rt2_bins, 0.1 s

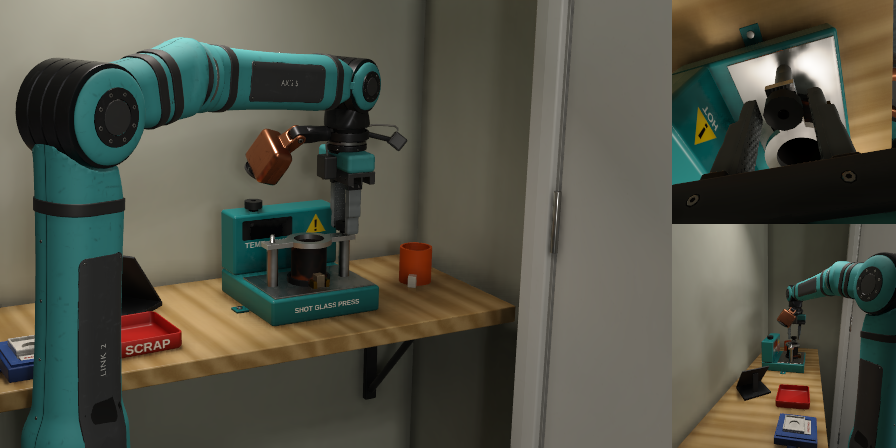R 611 -156 133, 0 0 -100, -71 -71 0, 39. Camera -1045 -707 573, 92 31 -25, 33 -94 2

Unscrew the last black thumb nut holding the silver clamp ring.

0 128 128 128 128 128 88 165
